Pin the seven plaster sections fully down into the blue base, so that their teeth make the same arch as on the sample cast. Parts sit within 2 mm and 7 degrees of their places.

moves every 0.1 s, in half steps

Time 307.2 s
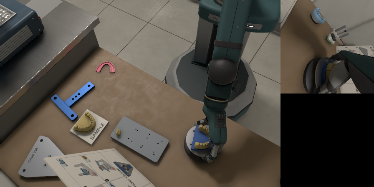C559 R531692320463593495519502402091t516489623i521600626m506589626e561590420

R498500501500500500500
hold
hold
hold
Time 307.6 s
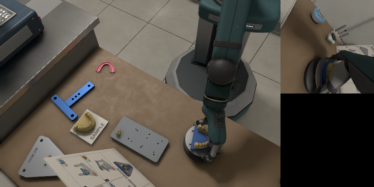C559 R530692320464593495518502402091t514489623i522601625m506589626e560590420

Rt495528503i499484503m499487498
R505498494497498502500t498511502i500493502m500494500
R511498492495496503500t500499500i500501500m500501500
R511496492t500498500i500502499m501503500
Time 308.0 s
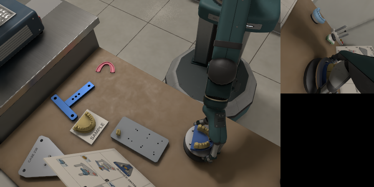C559 R531692320463593494519501402096t513485622i521603625m506590626e561590420

Rt500497500i500503499m501504500
Rt501495498i500513493m500519498
Rt502490493i500517490m499529491
Rt506488491i500510494m498521492
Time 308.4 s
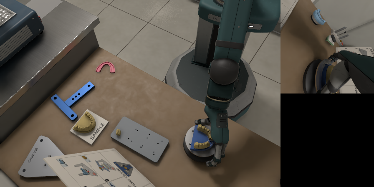C559 R532691319463592493520500402096t514478619i521613620m506608624e561590420

Rt500495495
Rt500503501m499501499
Rt499506503
Rt500504502
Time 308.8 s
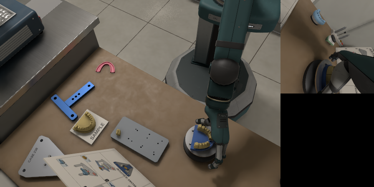C559 R532691319463592493520500402096t516477616i521617617m504617619e561590420

hold
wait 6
R497500502500504497500
R492500503501510492500
R492500503501518484500
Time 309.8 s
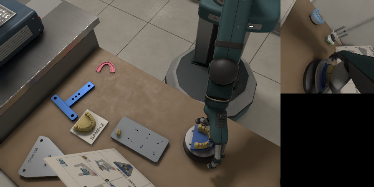C559 R531691319465593494517500401096t515477617i521617617m504617619e561590420

R494500502502526479500
R494498502501528477500
R493498505501530477500
R495498503498532477500
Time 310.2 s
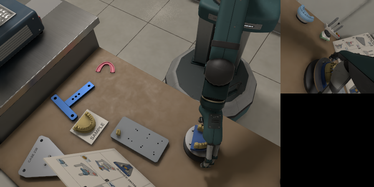C559 R530691320480598501496500400096t515477617i521617617m504617619e559590419

R496498501497532478500
R496500501497530478500
R496500501495530479500
R498500501493530480500
